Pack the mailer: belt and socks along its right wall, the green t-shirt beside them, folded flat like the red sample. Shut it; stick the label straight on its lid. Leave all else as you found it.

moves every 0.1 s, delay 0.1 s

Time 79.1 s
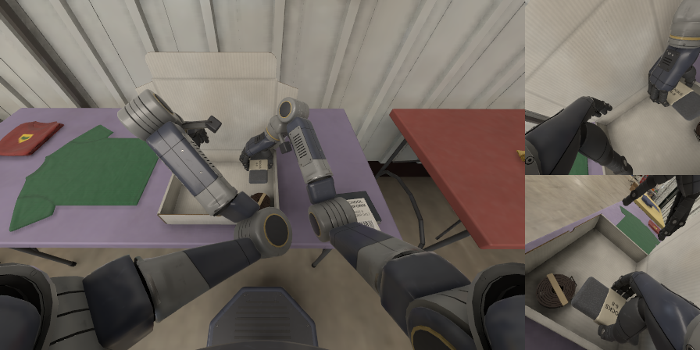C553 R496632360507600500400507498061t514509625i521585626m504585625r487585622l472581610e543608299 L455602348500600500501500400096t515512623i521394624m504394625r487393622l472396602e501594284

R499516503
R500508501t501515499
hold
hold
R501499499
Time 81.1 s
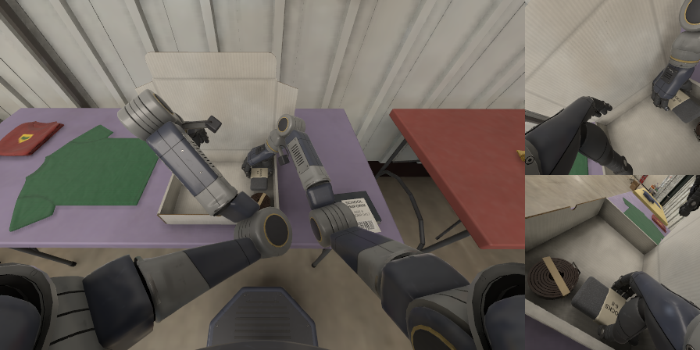C553 R497646363507600500400507500061t515509625i521585626m504585625r487585622l472581610e544611297 L455602348500600500501500400096t515512623i521394624m504394625r487393622l472396602e501594284

R501505500
R501504500
R500502499
R500500499
hold
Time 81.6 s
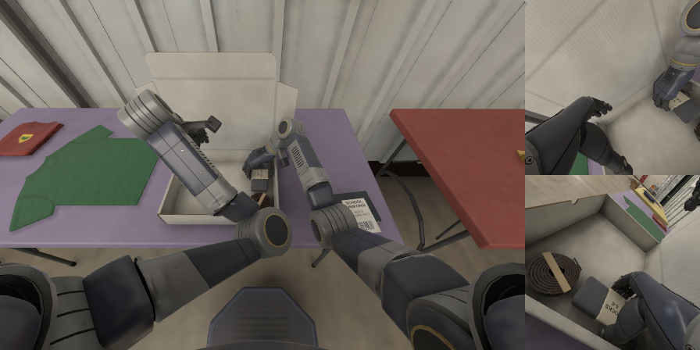C553 R498648363507600501400507499063t515508625i521586626m504585625r488585622l472581610e544611296 L455602348500600500501500400096t515512623i521394624m504394625r487393622l472396602e501594284

hold
Rt500510500i500495500m500497500r501499500
Rt500502500i500499500m500499500r500499500
Rt500499500i500501500m500501500r500501500l500501500
Rt500498500i500503500m500503500r500503500l500503500
Rt500498500i500503500m500503500r500504500
Rt500498500l500503500
Rt500498500i500501500m500502500r500502500l500502500
Rl500506499
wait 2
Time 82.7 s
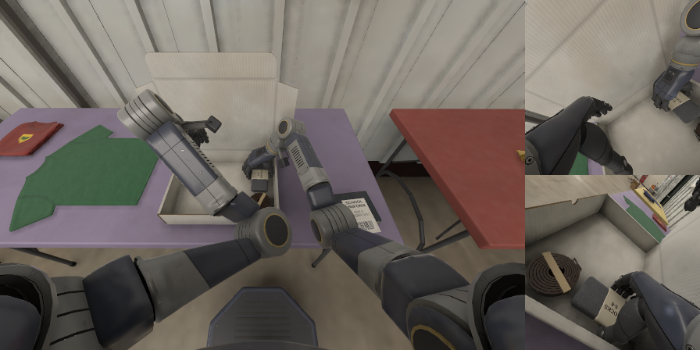C553 R498648363507600501400507499069t515505625i521589626m504589625r488589622l472587609e544611296 L455602348500600500501500400096t515512623i521394624m504394625r487393622l472396602e501594284

R500492499 L498499497
R499483498 L496499495
R500473496499500500500 L494500492
R501467495499501500500 L493500490
R503464493500505502500 L492499490
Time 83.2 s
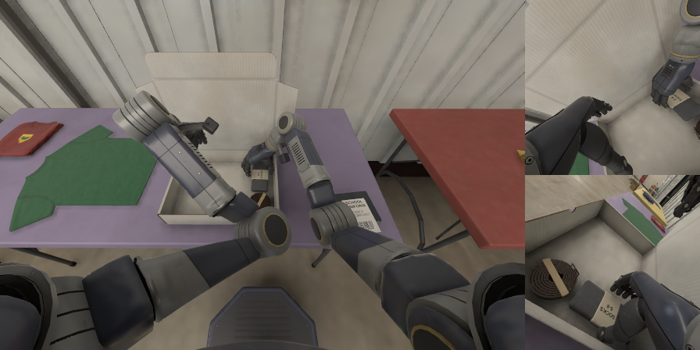C553 R498641362507600500400507499069t515505625i521589626m504589625r488589622l472591609e544610297 L453602346500600500501500400096t515512623i521394624m504394625r487393622l472396602e501594284

R505464491500510504500 L492499490
R508468489500512504500 L492499489
R510471488500512503500 L492499489
R513477487500513502500 L492500490
R516482486500514501500 L492500490
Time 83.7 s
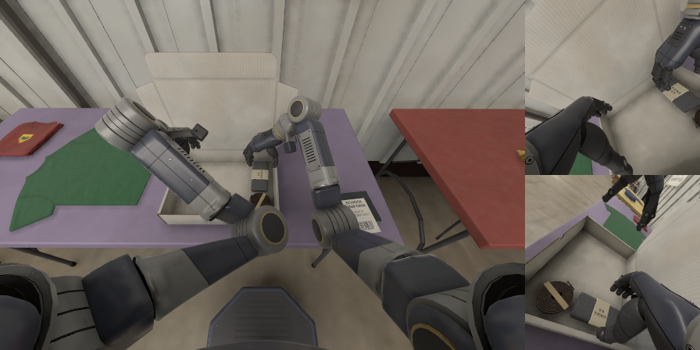C553 R501623358501600500401501516069t515505625i521589626m504589625r488589622l472591609e545612296 L449601341500600500501500400096t515512623i521394624m504394625r487393622l472396602e500595285

R518488485500515501500 L492499490e500495503
R520491484500515500500 L492499490e503492503
R521494483499515500500 L492500490e503491504
R522495484499516500500 L492500490e502492504
R522495484500516500500 L492499490e501492504
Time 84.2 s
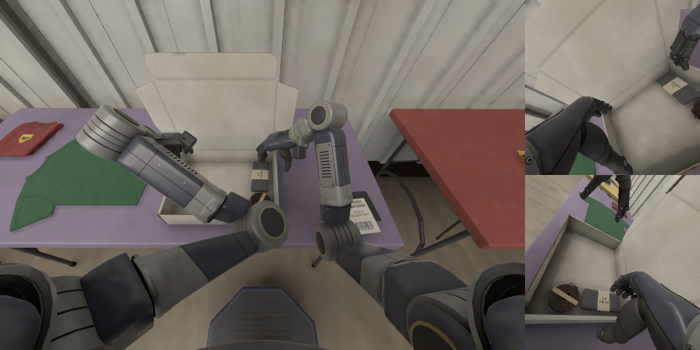C553 R511616350500600500410500544069t515505625i521589626m504589625r488589622l472591609e548619289 L444601336500600500501500400096t515512623i521394624m504394625r487393622l472396602e500592287

R521494483500515499500 L492499490e501491504
R521494483499515499500 L492500490e502491504
R521495484500515500500 L492500490e501491505
R521495484500515500500 L491499490e500491506
R521494484500515499500 L492499490e499490506
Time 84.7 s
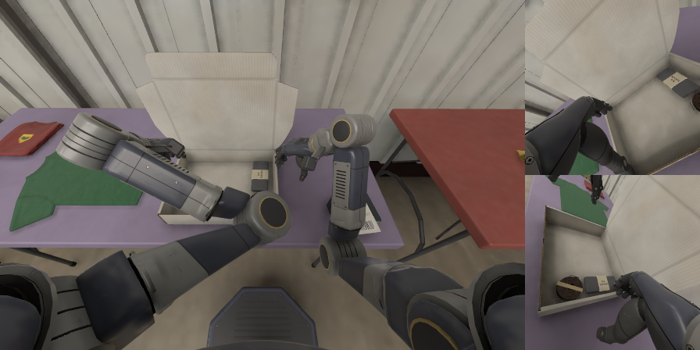C553 R523614341500600500427500569069t515505625i521589626m504589625r488589622l472591609e550624282 L440601331500600500501500400096t515512623i521394624m504394625r487393622l472396602e501587289

R521494483499516499500 L492499490e499490506
R522495483499516500500 L492500490e498489506
R522494484500515500500e517503493 L492500490e498490506
R521494484500515499500e537501494 L492499490e498490507
R521495484500515500500e547498493 L492499490e497489507
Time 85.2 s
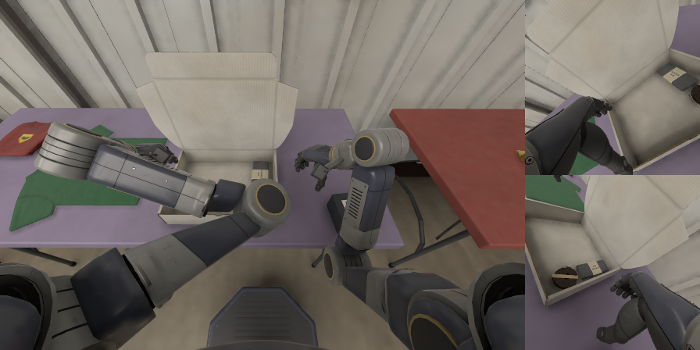C553 R536611333500600500451500587069t515505625i521589626m504589625r488589622l472591609e555626277 L436602326500600500501500400096t515512623i521394624m504394625r487393622l472396602e500582292

R522495484500515500500e549495492 L492500489e496489508
R522494484500516500500e549491492 L492500489e496489508
R521495483499516500500e548487491 L492500490e495489508
R521495483499515500500e547484490 L491500490e495489508
R521495484500515500500e544482489 L492499490e494489508
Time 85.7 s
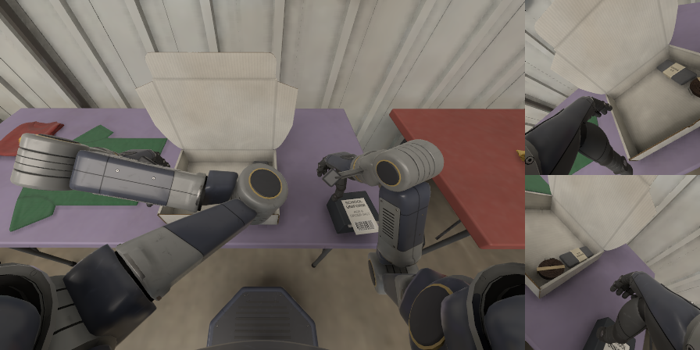C553 R548608325500600500479500598069t515505625i521589626m504589625r488589622l472591609e581623272 L431602321500600500501500400096t515512623i521394624m504394625r487393622l472396602e498576297

R517496487500513500500e535483491 L493499492e495489507
R512497490499509500500e524486494 L495500494e497490505
Re512492497 L497500497e499494502
R501499498500501500500
hold
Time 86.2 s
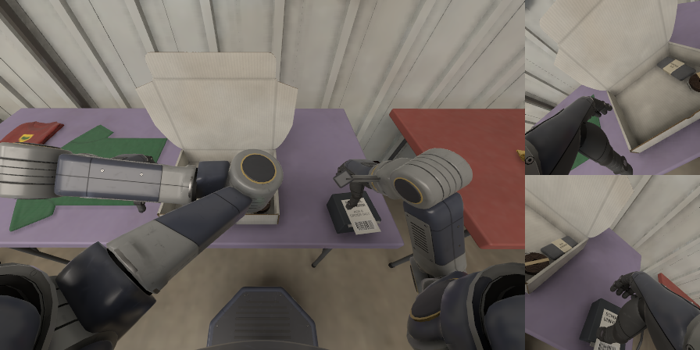C553 R556606319500600499499501600069t515505625i521589626m504589625r488589622l472591609e597616268 L428601317500600500501500400096t515512623i521394624m504394625r487393622l472396602e496570300

L499500499
R499498499 L499499499
R499494499e500494501 L499494499e499494501
R499486499e500487500 L500486499e500486500
R500479499e500480501 L500480499e500481500
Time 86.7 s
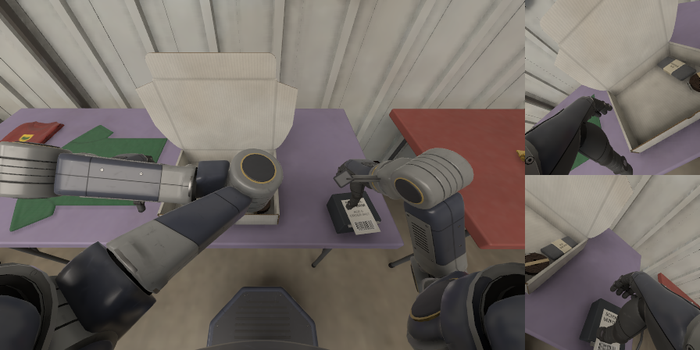C553 R556606319500600500499500600069t515505625i521589626m504589625r488589622l472591609e597616268 L428601317500600500501500400096t515512623i521394624m504394625r487393622l472396602e496570300

R500477499e501478503 L499478498e499479501
R499478499e501479503 L499479499e499480501
R499483499e498483498 L499483499e500483500
R499491499e498491495 L499491499e500489499
hold
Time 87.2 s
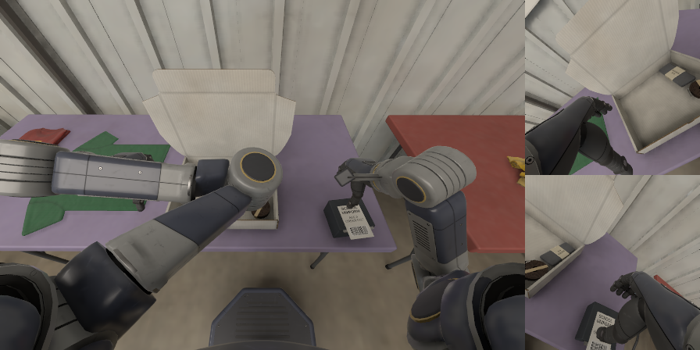C553 R556606319500600500499500600069t515505625i521589626m504589625r488589622l472591609e597615269 L428601317500600500501500400096t515512623i521394624m504394625r487393622l472396602e496570300

L500500499
hold
hold
hold
B501502500
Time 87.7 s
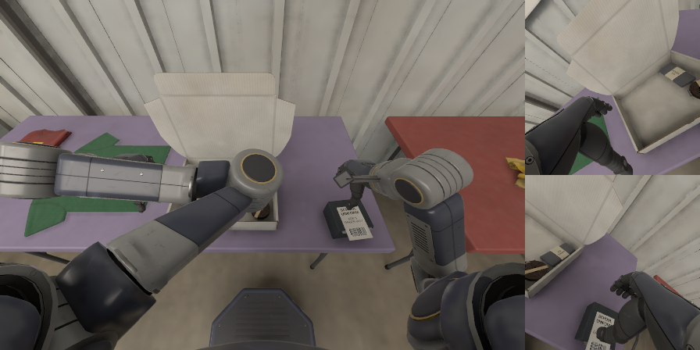C553 R556606319500600500499500600069t515505625i521589626m504589625r488589622l472591609e597616268 L428601317500600500501500400096t515512623i521394624m504394625r487393622l472396602e496570300

B501508500
B502515500
B503521500
L496501499 B505527500
B505534500
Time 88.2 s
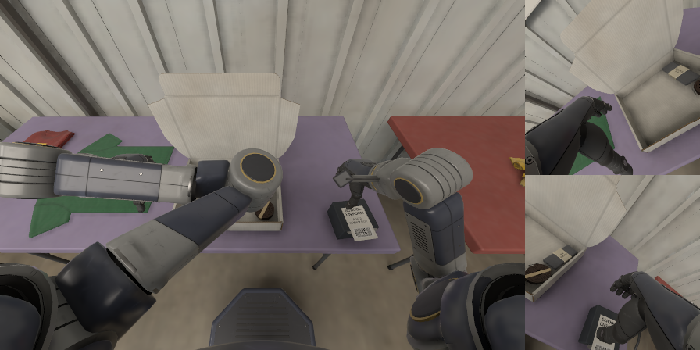C553 R555606319500600500499500600069t515505625i521589626m504589625r488589622l472591609e596616268 L428601317499600500501500400096t515512623i521394624m504394625r487393622l472396602e495570300

B506539500
B507544500
R499499499 B508549500
B508554500
B509557501
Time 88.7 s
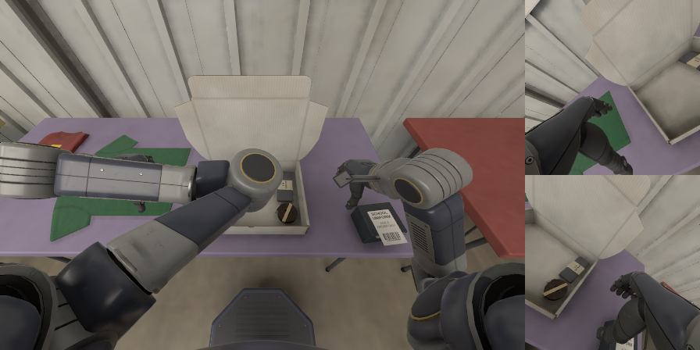C553 R555606319500600500499500600069t515505625i521589626m504589625r488589622l472591609e596616268 L428601317500600500501500400096t515512623i521394624m504394625r487393622l472396602e496570300

B509561501
B510564500
B510567500
B511568500
B511569501
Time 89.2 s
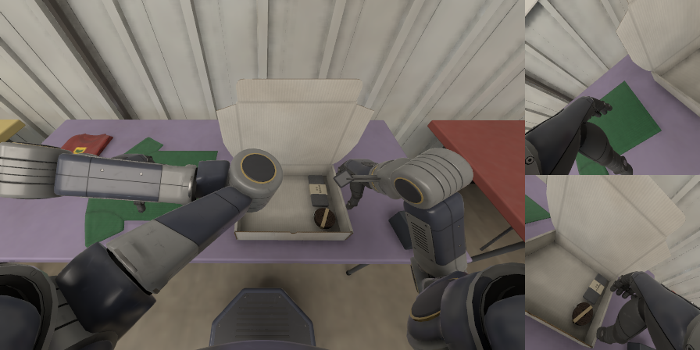C553 R556606319500600500499500600069t515505625i521589626m504589625r488589622l472591609e597616268 L428601317500600500501500400096t515512623i521394624m504394625r487393622l472396602e496570300

B511570501
B510571500
B511570500
B511568500
B510566501
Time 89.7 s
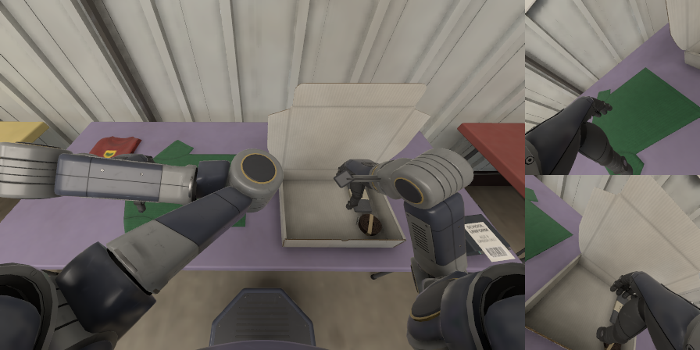C553 R556606319500600500499500600069t515505625i521589626m504589625r488589622l472591609e597616268 L428601317500600500501500400096t515512623i521394624m504394625r487393622l472396602e497570300

B510564500
B510562500
B509558500
B508554501
B507550500
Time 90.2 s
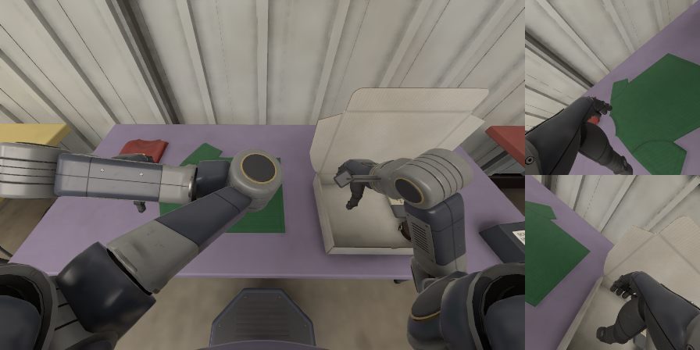C553 R556606319500600500499500600069t515505625i521589626m504589625r488589622l472591609e597616268 L429602317500600500501500400096t515512623i521394624m504394625r487393622l472396602e497570299

B507545500
B506539500
B505533500
B504528500
B504522500
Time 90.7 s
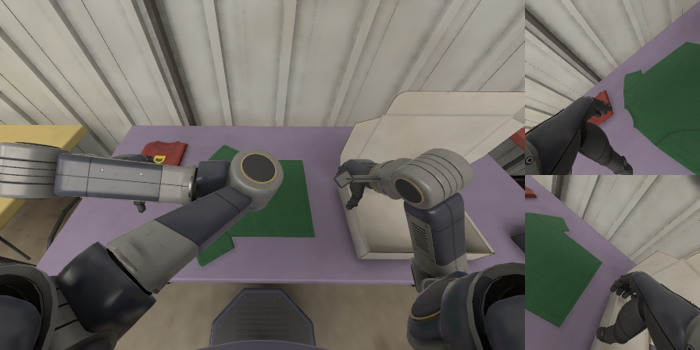C553 R556606319500600500499500600069t515505625i521589626m504589625r488589622l472591609e598616268 L429602317500600500501500400096t515512623i521394624m504394625r487393622l472396602e497570299

B503516500
B501509500
hold
hold
hold
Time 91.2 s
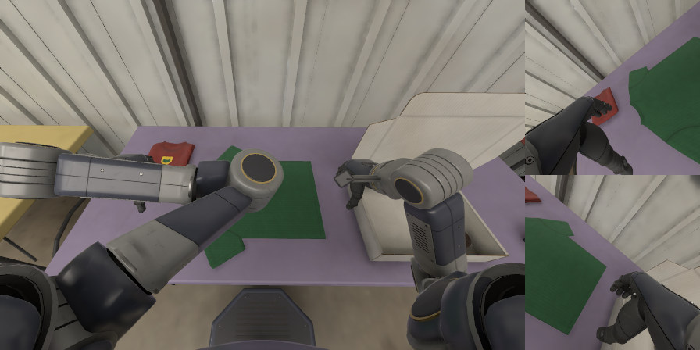C553 R556606319500600500499500600069t515505625i521589626m504589625r488589622l472591609e598616268 L429602317500600500501500400096t515512623i521394624m504394625r487393622l472396602e497570299

hold
hold
hold
hold
hold
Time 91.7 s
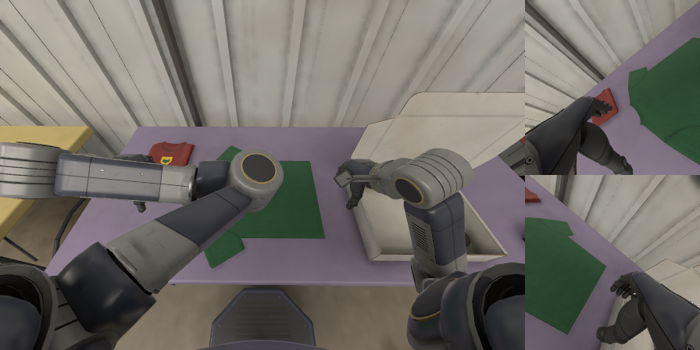C553 R556606319500600500499500600069t515505625i521589626m504589625r488589622l472591609e597616268 L428601317500600500501500400096t515512623i521394624m504394625r487393622l472396602e497570299

hold
R499503499e500503500 L499503499e500504500
R499510499e500511500 L499510499e500511500
R499518499e500518500 L499518499e501518500
R500522499e499522499 L500522499e501522499
R500521499e499522499 L500522499e501522499
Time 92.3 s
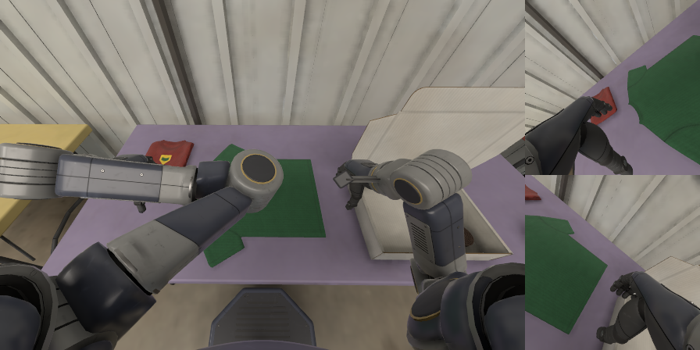C553 R556607319500600500499500600069t515505625i521589626m504589625r488589622l472591609e597616267 L428602317500600500501500400096t515512623i521394624m504394625r487393622l472396602e496570300

R500517499e501518503 L499518499e500519500
R499510499e502511504 L499510499e499512501
hold
hold
hold
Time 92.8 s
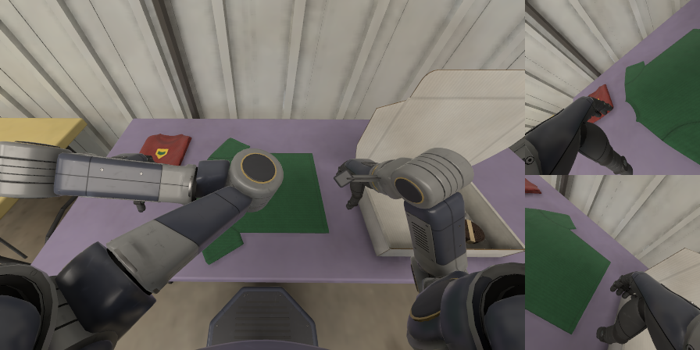C553 R556606319500600500499500600069t515505625i521589626m504589625r488589622l472591609e597615268 L428601317500600500501500400096t515512623i521394624m504394625r487393622l472396602e496570300

hold
hold
L499500499
L497499499500499501500
L493497499500499503500
L488495500501498505500e496508502
